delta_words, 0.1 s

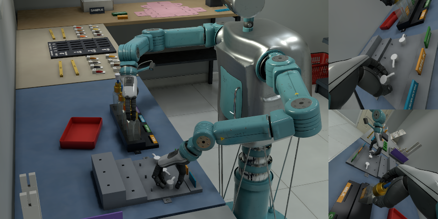R -118 706 1437, 0 100 1, -4 1 -100, 44, tips 15 17 124, 24 76 126, 7 76 125. L 17 814 1152, 0 100 0, 97 0 -23, 30, tips 15 -24 124, 24 -69 125, 6 -69 125. Base. Camera 839, 0 43 90, 100 0 0

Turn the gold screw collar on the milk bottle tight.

R down 1 near 1 ccw 24t500500500i500500500 L right 0 close 1t500499500i500500500m500500500
